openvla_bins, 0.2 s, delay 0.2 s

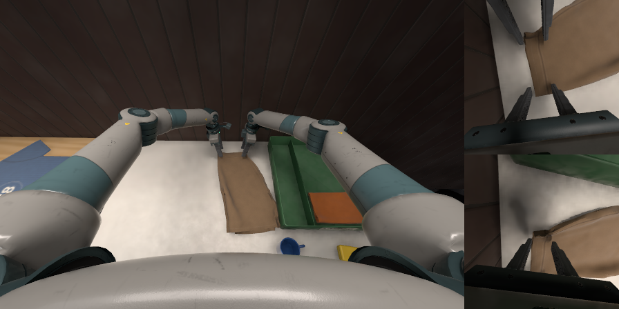R 70 -22 948, -19 63 75, 2 77 -64, 52. L -69 -21 945, 16 64 75, 0 76 -65, 52. Base. Head 0 54. Camera 814, 0 -58 -82

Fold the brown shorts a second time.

127 132 135 126 128 126 103 128 133 135 127 127 129 103 128 128 128 128 128
